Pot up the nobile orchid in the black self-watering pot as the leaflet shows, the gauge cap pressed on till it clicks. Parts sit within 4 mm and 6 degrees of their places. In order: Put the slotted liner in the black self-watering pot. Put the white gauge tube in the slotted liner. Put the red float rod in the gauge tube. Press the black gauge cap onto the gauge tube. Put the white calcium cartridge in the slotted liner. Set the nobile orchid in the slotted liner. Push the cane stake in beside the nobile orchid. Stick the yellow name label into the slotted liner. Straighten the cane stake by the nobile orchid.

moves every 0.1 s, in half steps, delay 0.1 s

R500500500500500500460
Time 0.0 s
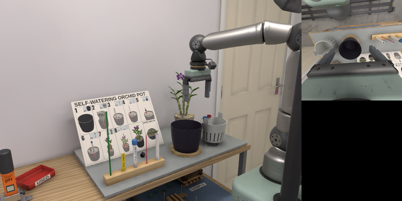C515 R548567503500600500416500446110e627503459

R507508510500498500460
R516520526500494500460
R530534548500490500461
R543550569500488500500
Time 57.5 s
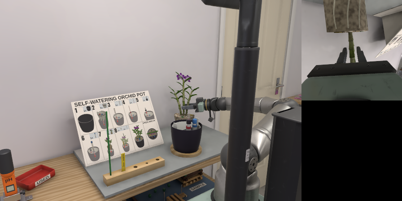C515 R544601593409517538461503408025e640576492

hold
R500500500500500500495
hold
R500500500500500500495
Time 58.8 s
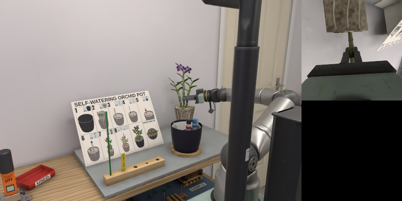C515 R544582593410517541459503409013e638561487

R489394459500540500500
R487410445501556502500
R487436434501564502500
R487460434500568500500
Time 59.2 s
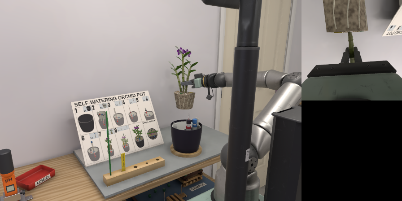C515 R542560583430517569430503428013e636539468

R488476433500570500500e436404434
R489486435501570502500e410406448
R494492435501570502500e378404455
R491496434502570499500e354410459
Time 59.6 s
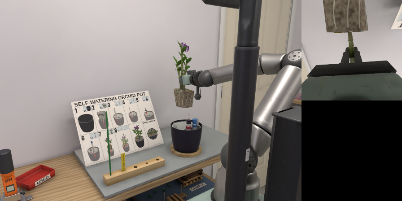C515 R539556568475518595403503474013e615516454

R494498435502570499500e337426461
R495498437503568501500e329444458
R495496443503560501500e344462456
R497496453500548500500e356478449
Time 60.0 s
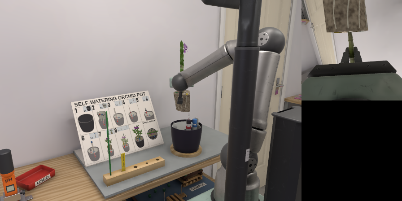C515 R538557553526517595403504526013e580504445

R499492457501544502500e345492423
R497490449503552501500e327512418
R493492438503560501500e331532438
R498504440501560502500e359538467
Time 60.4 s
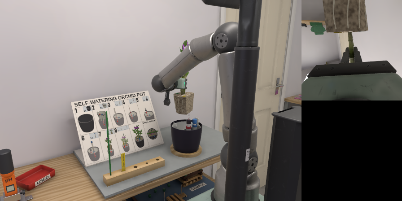C515 R538556541561517578421504561013e545506429

R498504444503552501500
R500506459502538499500
R500510476500522500500
R502506488501510502500
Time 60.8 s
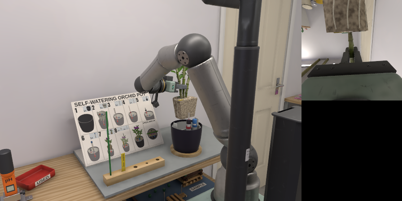C515 R538559531584517552447504585013e528512428

hold
hold
hold
R500498500
hold
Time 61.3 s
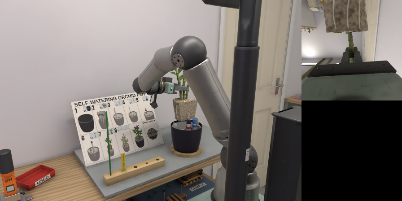C515 R539559530585517550449503586013e528512428

hold
R502516499
R501538497
R501556497
R501568497
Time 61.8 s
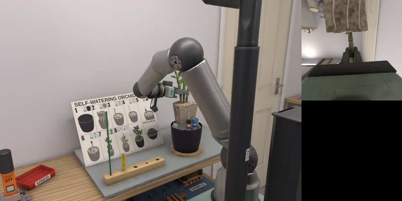C515 R539567529585517550449503586013e524514428

R504576498e451530504
R503576497e449534503
R502566495e459530505
R503556497e467526505
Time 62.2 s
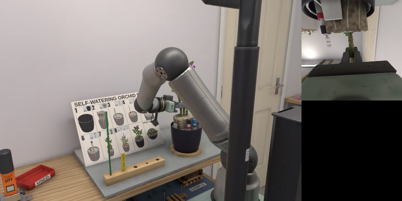C515 R539584529585517550449503586013e513521429

R503544497e474520505
R501532497e480516504
R501522497
R502516499
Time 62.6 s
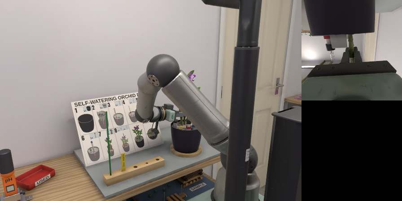C515 R540592528585517550449503586013e508525430

R500508500
hold
hold
hold
R500500500500498500514
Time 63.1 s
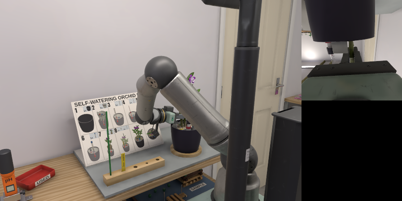C515 R540593528585517550449503586013e507526431

hold
hold
hold
hold
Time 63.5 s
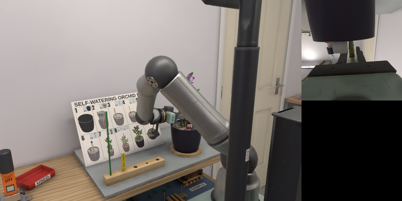C515 R540593528585517551448503585027e507526431

hold
hold
R484496489
R464492478
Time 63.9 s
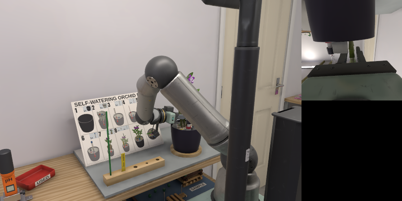C515 R539593527584517551448503585027e508526430

R441488464
R425482452e499502468
R423470442e507496460
R436456434e523484462
